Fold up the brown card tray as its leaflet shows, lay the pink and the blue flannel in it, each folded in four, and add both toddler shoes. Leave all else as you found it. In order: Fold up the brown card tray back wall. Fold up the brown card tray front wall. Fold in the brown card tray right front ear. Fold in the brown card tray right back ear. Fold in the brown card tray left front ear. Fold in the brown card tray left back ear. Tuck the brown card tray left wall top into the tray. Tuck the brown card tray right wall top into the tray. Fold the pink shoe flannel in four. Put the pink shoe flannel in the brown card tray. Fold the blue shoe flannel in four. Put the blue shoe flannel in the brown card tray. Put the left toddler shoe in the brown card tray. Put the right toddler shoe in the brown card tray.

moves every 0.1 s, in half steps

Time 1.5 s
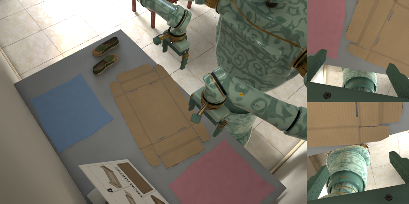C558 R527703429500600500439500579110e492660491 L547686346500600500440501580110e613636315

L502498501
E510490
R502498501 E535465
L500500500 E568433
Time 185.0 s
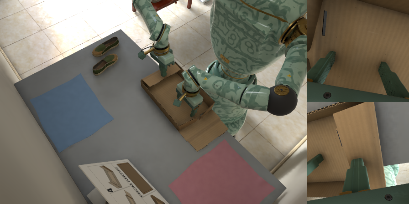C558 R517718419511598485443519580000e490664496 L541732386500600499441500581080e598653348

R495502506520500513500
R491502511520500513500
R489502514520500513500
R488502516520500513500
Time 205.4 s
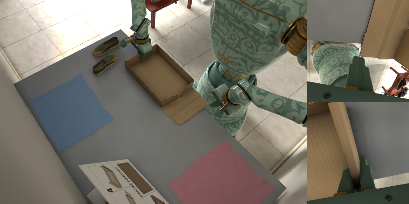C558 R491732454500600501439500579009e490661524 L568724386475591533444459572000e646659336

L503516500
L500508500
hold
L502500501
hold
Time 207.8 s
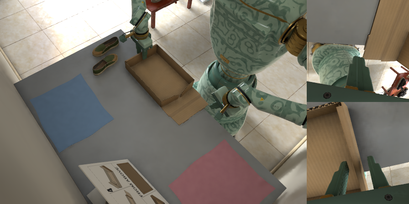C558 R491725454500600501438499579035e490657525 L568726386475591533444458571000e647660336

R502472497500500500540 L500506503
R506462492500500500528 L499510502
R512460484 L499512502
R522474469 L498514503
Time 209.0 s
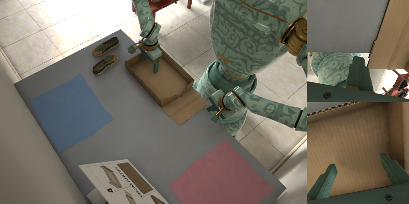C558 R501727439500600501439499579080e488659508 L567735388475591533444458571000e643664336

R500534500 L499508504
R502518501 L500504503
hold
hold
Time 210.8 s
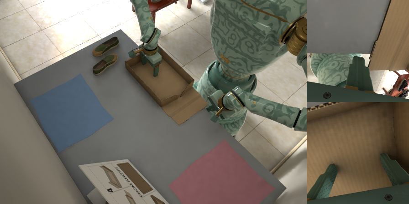C558 R501732439500600501438499579080e489662508 L567736388475591533444458571000e642665336

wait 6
R502524501
hold
hold
R502522501
hold
hold
L496500502
L494500505
L494500505
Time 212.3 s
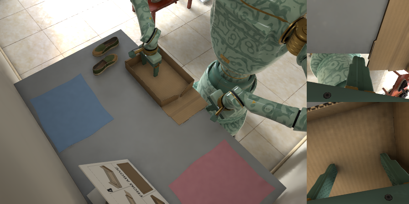C558 R501732439500600501438499579080e489662508 L566736389475591533444458571000e642665336

L494498505
L494496505
L495494504
L496494502
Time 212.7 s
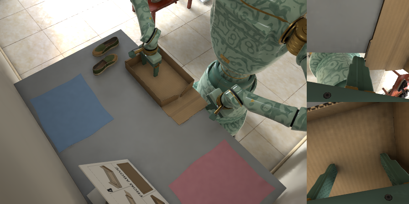C558 R501732439500600501438499579080e489662508 L566735390475591533444458571000e640665336

L497492500
L497492500
L496490502
L496486502
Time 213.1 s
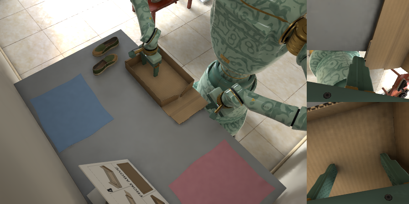C558 R501732438500600501438499579080e489662508 L565733390475591533444458571000e640664336

L496482502
L496480502
R502524501 L495480504
L494480505
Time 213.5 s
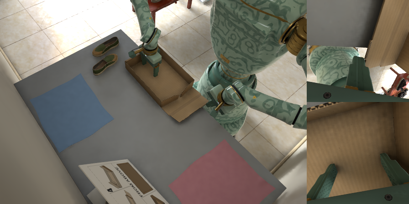C558 R501732438500600501438499579080e489662508 L565729390475591533444458571000e640662336

L494480505
L492480507
L492482507498500499500
L492482507497500498500
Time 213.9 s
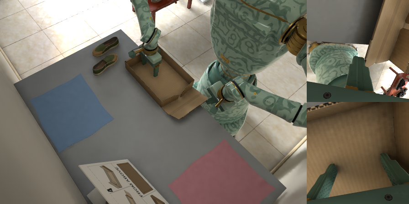C558 R501732438500600501438499579080e489662508 L564725391475591533443459572000e639660336

L491482508497500498500
L491482508497500498500
L491484508495500496500
L494490505
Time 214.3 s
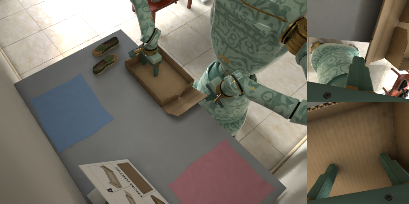C558 R501732438500600501438499579080e489662508 L563721393477593530443463573000e635657336

hold
hold
L492494507
L487486513498500499500
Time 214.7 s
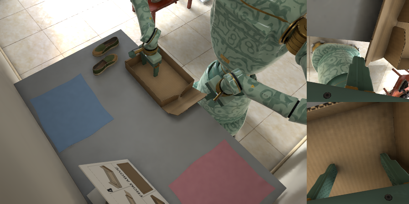C558 R501732438500600501438499579080e489662508 L563720393478593529442463573000e634657336

L483482515498500496500
L482482517498500496500
L482484517498500499500
L484484518498500499500
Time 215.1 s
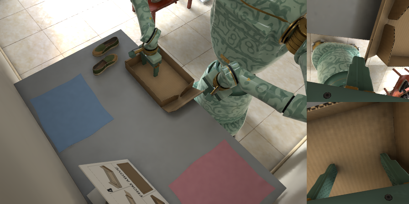C558 R501732438500600500438499579080e489662508 L560716397480594527442466574000e628653337

L482486517
L481486518
L481486518
L481488515
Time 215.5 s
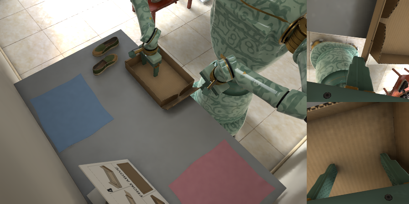C558 R501732438500600501438499579080e489662508 L557713400480594527442467574000e622651338

L485494509
hold
hold
hold
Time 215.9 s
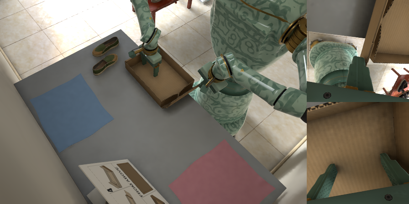C558 R501732438500600500438499579080e489662508 L556712401480594527442467574000e620650338

L492502494500500500540
L485502486500500500540
L479502484498500499540
L475500483495500496519
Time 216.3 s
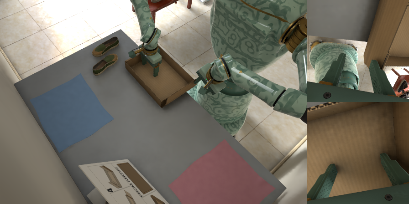C558 R501732438500600500438499579080e489662508 L554712399481594527442467574044e620650338

L472498484492500494500
L472496484492500494500
L473496486492500494500
L471498485492498494500
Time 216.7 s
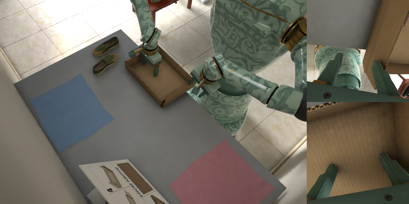C558 R501732438500600500438499579080e489662508 L548711396485597521441474576054e614648340

L471498485490498493500
L473498486490500493500
L472496491492500494500
L470496490490500493500
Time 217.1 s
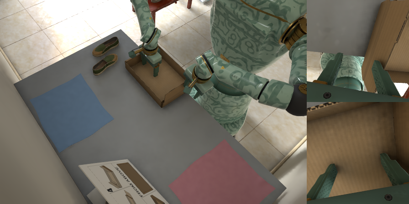C558 R501732438500600501438499579080e489662508 L543710394490598515439482577054e607645344

L469496491490500493500
L472498494490500493500
L482498494
L492500497
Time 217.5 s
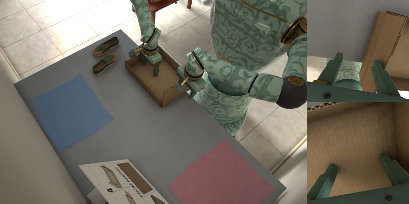C558 R501732438500600500438499579080e489662508 L538710392495599509439490578054e601642347

hold
hold
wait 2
L496504499
hold
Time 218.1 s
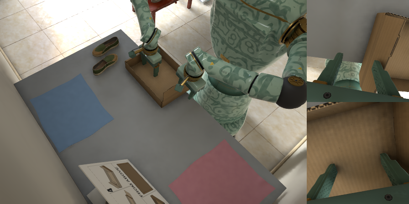C558 R501732438500600500438499579080e489662508 L537710392494599509439490578054e600643347

hold
hold
L496502502498500499500
L494502505
L490502510498500499500
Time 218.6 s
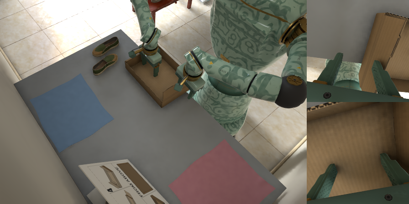C558 R501732438500600500438499579080e489662508 L537710393495600508439490578054e599642348

L489502511497500498500
L487504513495500496500
L487508513495500496500
L489510511497500498500
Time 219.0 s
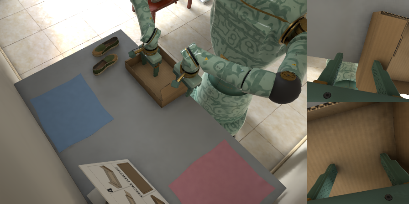C558 R501732438500600500438499579080e489662508 L535710396497600505438494579054e595641351

L490512510498500496500
L488514509498500496500
L488516509497500498500
L491518508495500496500
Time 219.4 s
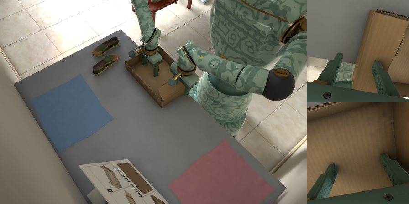C558 R501732438500600500438499579080e489663508 L533712398499600503439497579054e591642354

L491518508
L492518507495500496500
L492518507
L494520505
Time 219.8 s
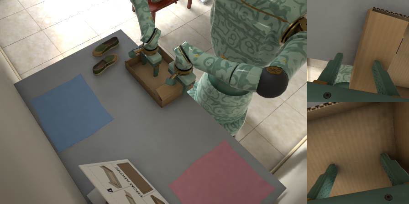C558 R501732438500600500438499579080e489662508 L532715400500600500438500579054e588643356

L494520505
L495520504
L496522502
L496522502
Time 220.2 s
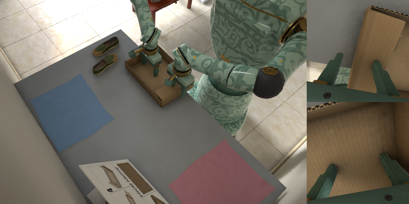C558 R501732438500600500438499579080e489662508 L531719400500600500438500579054e587645357

L496522502
L497522500
L500524497
L500520497
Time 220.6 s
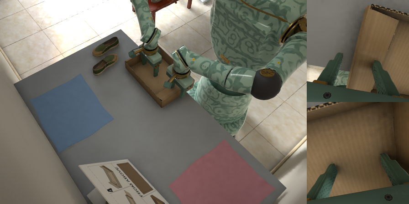C558 R501732438500600500438499579080e489662508 L531722401500600500438500579055e586647357

L500518497500500497500
hold
hold
hold
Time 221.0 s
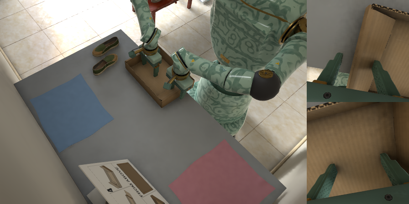C558 R501732438500600500438499579080e489663508 L531724401501600500438500579055e586648357

L501508498498500499476
L500512500
L498514499
R500524503 L501514496
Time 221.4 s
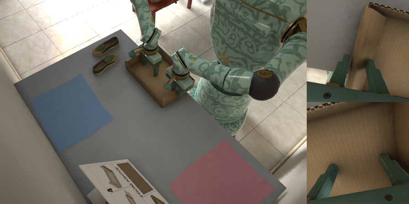C558 R501732438500600500438499579079e489662508 L531725401500600500438500579031e586649358

L501516496
L501518496
L501518496
L501518496
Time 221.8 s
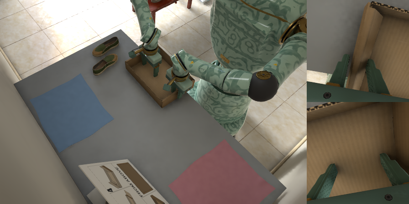C558 R501732438500600500438499579079e489663508 L531727401500600500438500579031e585650358

L501518496
L501516496
L501516496
L501516496
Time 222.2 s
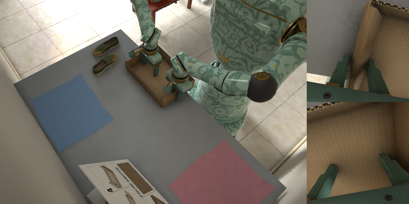C558 R501732438500600500438499579079e489663508 L531729401500600500438500579032e585652358

L501514496
hold
hold
hold
L502510494500500497468
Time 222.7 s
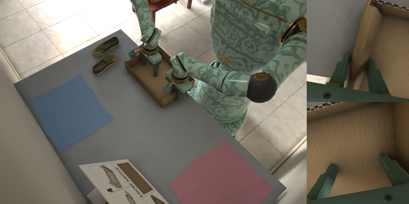C558 R501732438500600500438499579079e489663508 L531730401500600500439500579032e585652358

L503510492
L506510489
L506510489
L506510489
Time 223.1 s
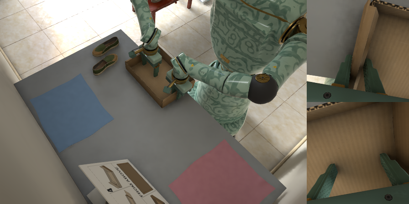C558 R501732438500600500438499579079e489663508 L531730401499600502439498579022e586653357

hold
L506510489
hold
hold
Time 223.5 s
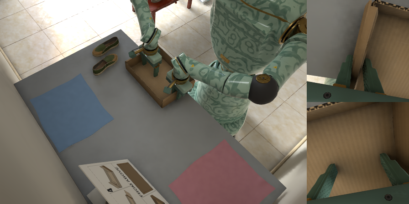C558 R501732438500600500438499579079e489663508 L531730401499600502439498579019e586653357

hold
hold
hold
hold
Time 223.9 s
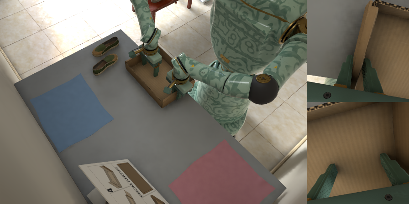C558 R501732438500600500438499579079e489663508 L531730401499600502439498579018e586653357

hold
hold
hold
hold
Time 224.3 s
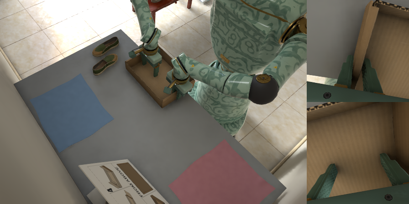C558 R501732438500600500438499579079e489663508 L531730401499600502439498579017e586653357

hold
hold
hold
hold
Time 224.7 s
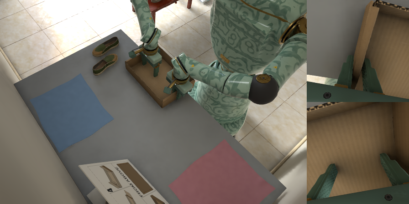C558 R501732438500600500438499579079e489663508 L531730401499600502439498579017e586653357

hold
hold
hold
hold
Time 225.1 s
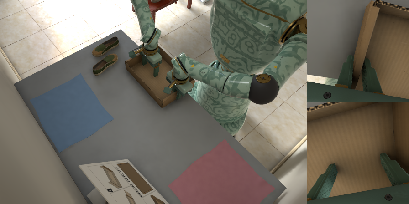C558 R501732438500600500438499579079e489663508 L531730401499600502439498579016e586653357

hold
L505510491
L506508489494500495500
L506508489
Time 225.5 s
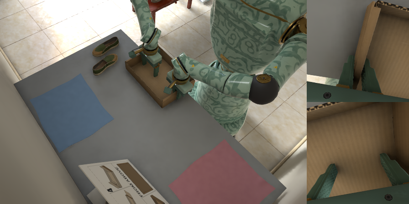C558 R501732438500600500438499579079e489663508 L531730400500600501439499579012e587653357

L506508489
L503506492495500494500
L505506491
hold
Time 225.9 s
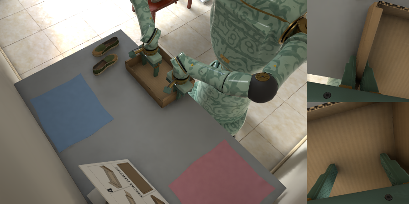C558 R501732438500600500438499579079e489663508 L532730400501600499439501579009e586652357

L506506489
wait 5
L509506489
hold
L506506489
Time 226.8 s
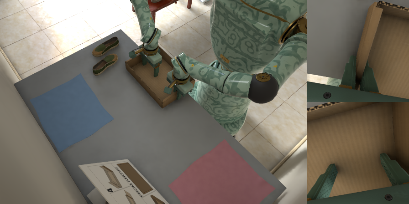C558 R501732438500600500438499579079e489662507 L532730400501600499439501579009e586652357

hold
hold
L506506489
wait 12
L506506489497500498506
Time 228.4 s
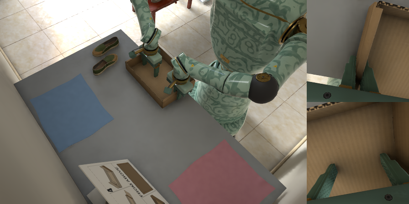C558 R501732438500600500438500579079e489663507 L532730400501600500439501579009e586652357

L506512489
L506516489
L505520491500498497500
L505520491500498497506
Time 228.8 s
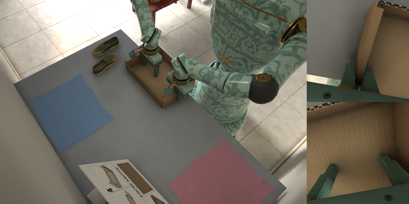C558 R501732438500600500438500579079e489663507 L532731400501600500438500579010e586652357

L503520492
L503518492498500499500
L503516492
L503520492
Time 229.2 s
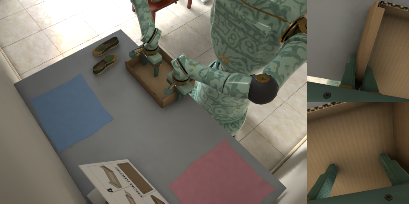C558 R501732438500600500438500579079e489663507 L532731400501600500438500579009e586653357

hold
L503520492
L503520492
L503522492
hold
hold
R498526506
hold
hold
hold
hold
hold
hold
L503524492
hold
L503522492
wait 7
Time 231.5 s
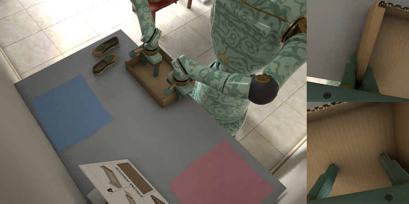C558 R501732438499600500438500579079e489663507 L532732400500600500438500579009e586653357

R499518504502500497500 L503522492500500497490
R499510504 L503520492
R499502504 L502516494
R500492503 L502512494
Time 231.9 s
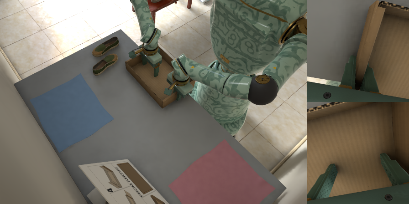C558 R501732439500600501438499579080e489662507 L532732400500600500438500579009e586653357

R500470500 L501508496
R500452497 L501506496
R500444500 L501504498
R500444500 L503502500501498498500
